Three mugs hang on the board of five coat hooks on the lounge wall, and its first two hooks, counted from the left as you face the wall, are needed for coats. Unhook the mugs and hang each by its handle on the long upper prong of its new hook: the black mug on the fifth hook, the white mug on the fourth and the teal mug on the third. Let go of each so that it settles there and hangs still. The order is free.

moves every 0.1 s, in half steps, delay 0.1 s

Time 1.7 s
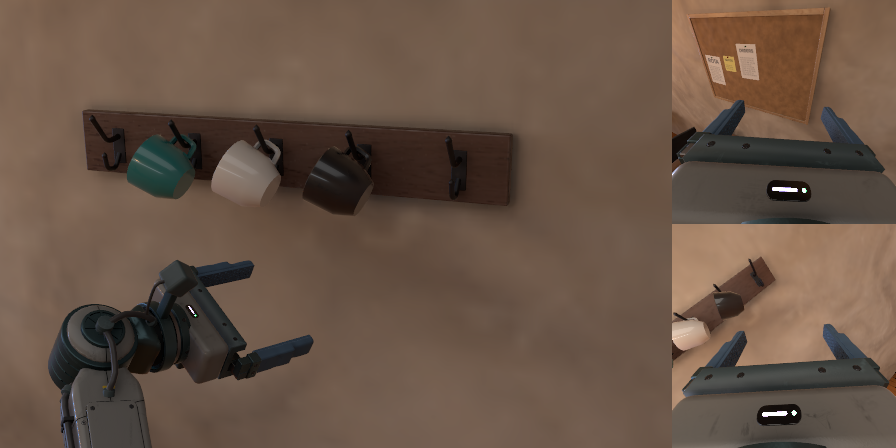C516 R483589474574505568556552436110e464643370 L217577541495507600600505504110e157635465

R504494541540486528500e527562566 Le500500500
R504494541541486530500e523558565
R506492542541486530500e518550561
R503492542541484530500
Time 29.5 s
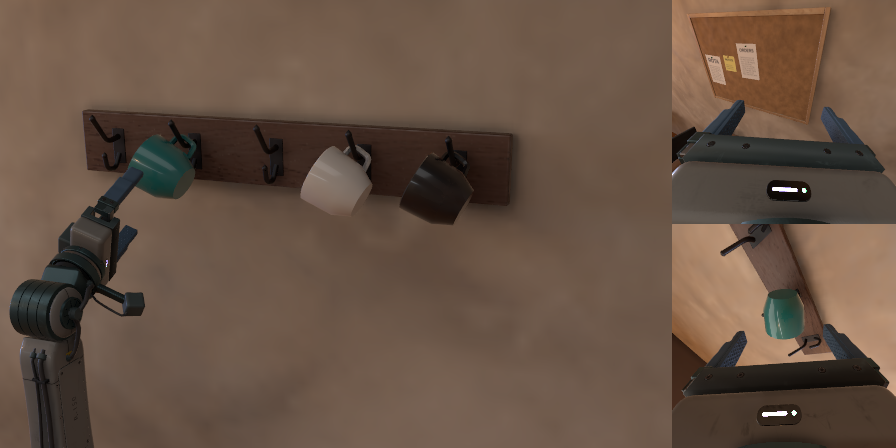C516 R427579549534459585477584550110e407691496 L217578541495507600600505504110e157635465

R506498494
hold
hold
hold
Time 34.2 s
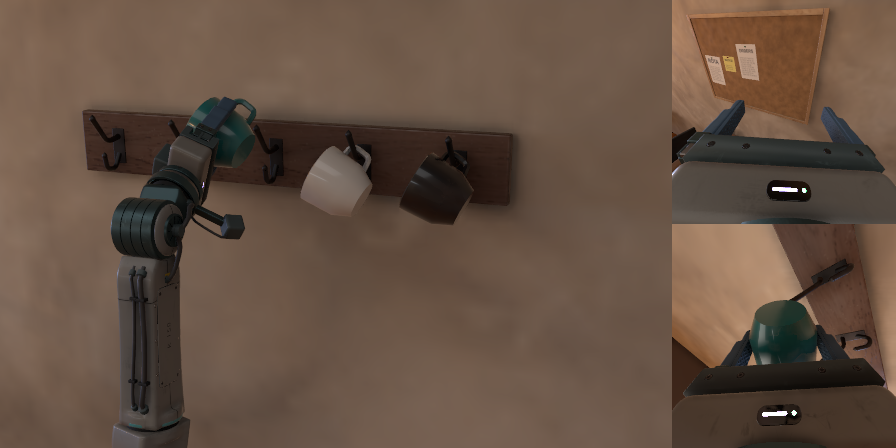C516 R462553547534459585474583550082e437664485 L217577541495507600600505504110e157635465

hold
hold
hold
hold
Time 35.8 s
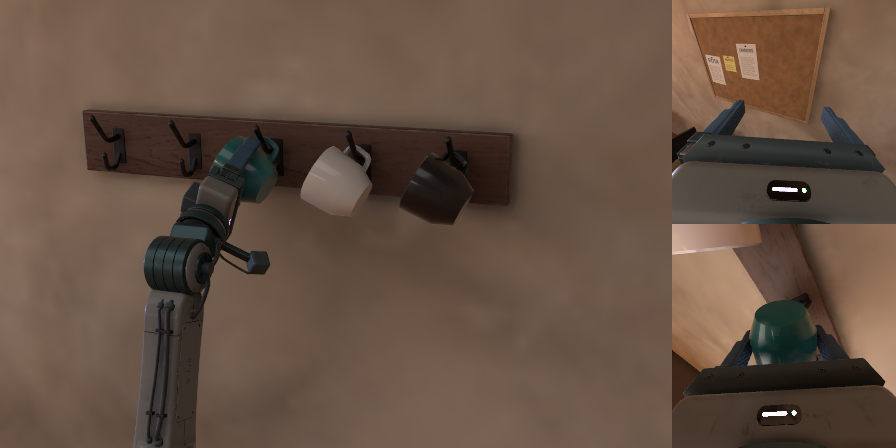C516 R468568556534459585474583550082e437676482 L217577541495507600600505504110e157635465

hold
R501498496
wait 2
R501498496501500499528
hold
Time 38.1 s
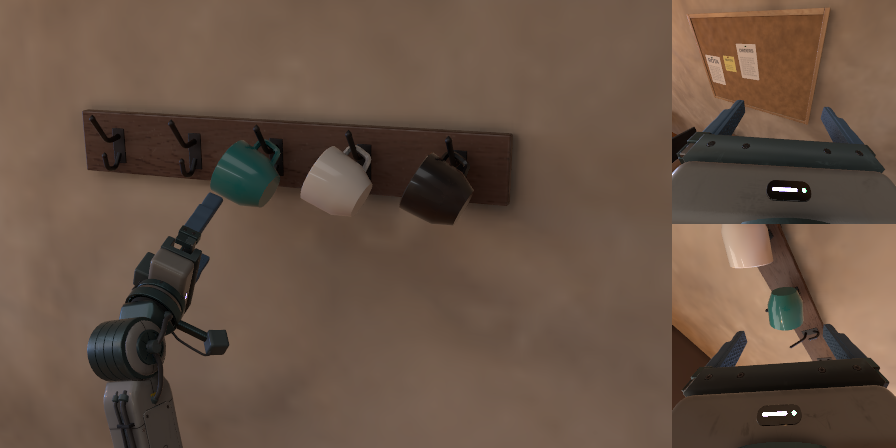C516 R456583526534458584475582551110e452692454 L217577541495507600600505504110e157635465

hold
hold
hold
hold
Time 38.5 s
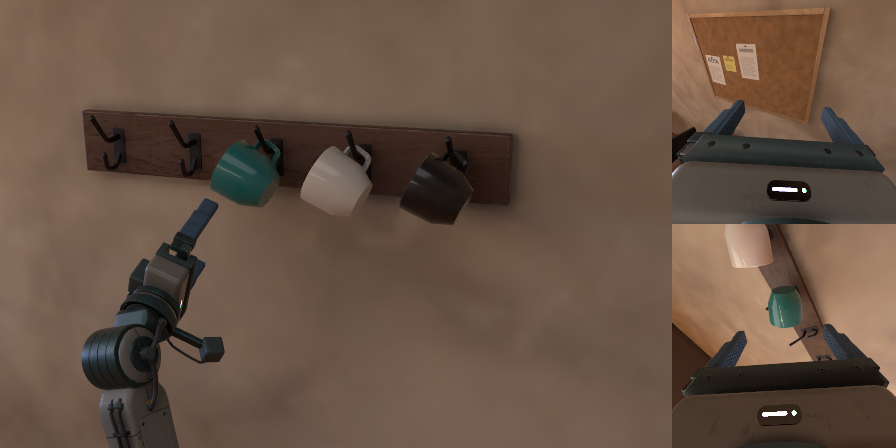C516 R455584525534458584475583551110e453692453 L217578541495507600600505504110e157635465

hold
hold
hold
hold
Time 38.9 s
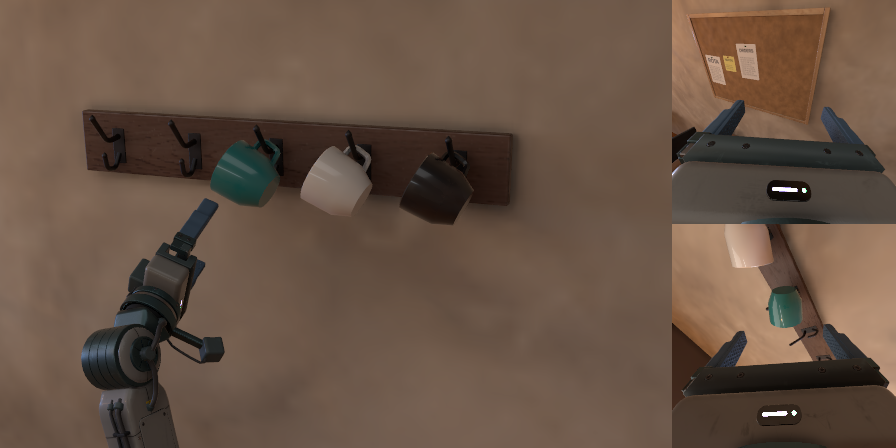C516 R455584525534458584475582551110e453692453 L217577541495507600600505504110e157635465

hold
hold
hold
hold
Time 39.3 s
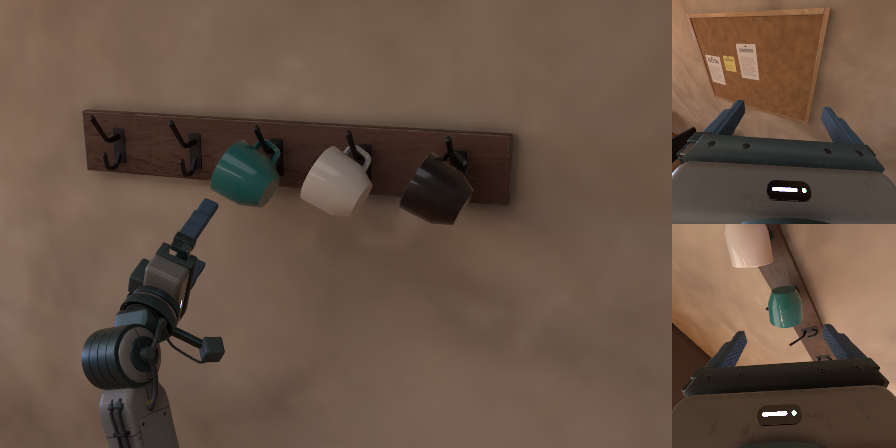C516 R455584525534458584475583551110e453692453 L217577541495507600600505504110e157635465

done
